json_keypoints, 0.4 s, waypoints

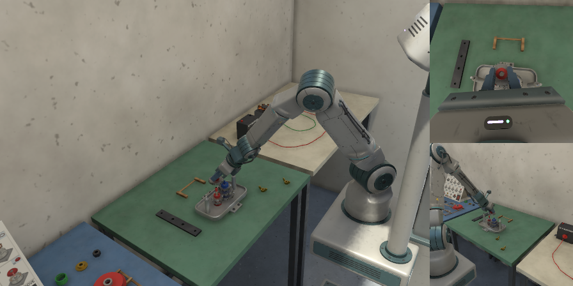R 594 166 136, 65 10 -75, 15 -99 1, 26. Base. Camera -165 1069 970, 55 -67 -50, -79 -60 -7
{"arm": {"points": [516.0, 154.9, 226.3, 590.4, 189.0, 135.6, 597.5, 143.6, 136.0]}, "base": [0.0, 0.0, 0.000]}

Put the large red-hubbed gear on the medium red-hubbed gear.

{"arm": {"points": [504.5, 172.3, 225.0, 580.5, 195.6, 134.4, 584.1, 174.4, 134.5]}}
